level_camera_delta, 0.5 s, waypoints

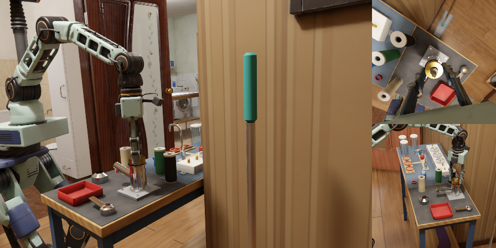R -166 240 864, 0 100 -1, 11 -1 -99, 50. Camera 365, -1 17 99, 100 5 0

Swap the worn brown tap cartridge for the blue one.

R500500499500375502489
